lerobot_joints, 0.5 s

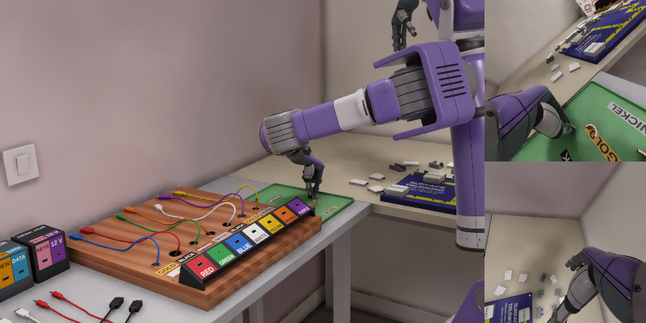R joints 135 27 -96 18 -90 106 -171, 562 -368 437, -44 18 -88, 83 -29 -47, 96, tips 15 -12 123, 21 106 124, 4 106 125, -13 107 122. L joints 86 29 -87 70 100 -52 -51, 531 57 27, -1 5 -100, -15 99 5, 0, tips 15 -41 124, 16 -55 125, 6 -44 67, -10 -41 60. Torso joints 489. Base. Camera -763 1141 645, 80 -52 -29, -55 -83 -5
{"right_j1.pos": 134.9, "right_j2.pos": 27.2, "right_j3.pos": -95.8, "right_j4.pos": 17.5, "right_j5.pos": -89.6, "right_j6.pos": 105.8, "right_j7.pos": -170.6, "right_grip.pos": 100, "right_thumb_x.pos": 15.0, "right_thumb_y.pos": -12.1, "right_thumb_z.pos": 123.0, "right_index_x.pos": 21.1, "right_index_y.pos": 105.7, "right_index_z.pos": 124.2, "right_middle_x.pos": 4.0, "right_middle_y.pos": 106.3, "right_middle_z.pos": 125.3, "right_ring_x.pos": -12.5, "right_ring_y.pos": 106.7, "right_ring_z.pos": 121.6, "left_j1.pos": 86.0, "left_j2.pos": 29.1, "left_j3.pos": -86.8, "left_j4.pos": 70.3, "left_j5.pos": 100.5, "left_j6.pos": -51.9, "left_j7.pos": -51.1, "left_grip.pos": 0, "left_thumb_x.pos": 14.9, "left_thumb_y.pos": -40.9, "left_thumb_z.pos": 124.4, "left_index_x.pos": 16.2, "left_index_y.pos": -54.5, "left_index_z.pos": 125.3, "left_middle_x.pos": 6.2, "left_middle_y.pos": -44.1, "left_middle_z.pos": 67.3, "left_ring_x.pos": -10.2, "left_ring_y.pos": -41.2, "left_ring_z.pos": 59.9, "t1.pos": 489.0, "forward.pos": 0.0, "left.pos": 0.0, "turn_left.pos": 0.0}

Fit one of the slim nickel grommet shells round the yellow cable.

{"right_j1.pos": 134.9, "right_j2.pos": 27.6, "right_j3.pos": -95.8, "right_j4.pos": 18.5, "right_j5.pos": -89.5, "right_j6.pos": 105.8, "right_j7.pos": -170.0, "right_grip.pos": 100, "right_thumb_x.pos": 14.9, "right_thumb_y.pos": -12.0, "right_thumb_z.pos": 123.1, "right_index_x.pos": 21.1, "right_index_y.pos": 105.6, "right_index_z.pos": 124.3, "right_middle_x.pos": 3.9, "right_middle_y.pos": 106.3, "right_middle_z.pos": 125.3, "right_ring_x.pos": -12.6, "right_ring_y.pos": 106.7, "right_ring_z.pos": 121.6, "left_j1.pos": 89.8, "left_j2.pos": 32.2, "left_j3.pos": -88.2, "left_j4.pos": 75.3, "left_j5.pos": 101.2, "left_j6.pos": -52.4, "left_j7.pos": -46.6, "left_grip.pos": 0, "left_thumb_x.pos": 15.3, "left_thumb_y.pos": -46.7, "left_thumb_z.pos": 122.7, "left_index_x.pos": 17.1, "left_index_y.pos": -49.2, "left_index_z.pos": 123.7, "left_middle_x.pos": 6.1, "left_middle_y.pos": -44.0, "left_middle_z.pos": 67.1, "left_ring_x.pos": -10.1, "left_ring_y.pos": -41.2, "left_ring_z.pos": 59.8, "t1.pos": 489.1, "forward.pos": 0.2, "left.pos": 0.1, "turn_left.pos": 0.0}
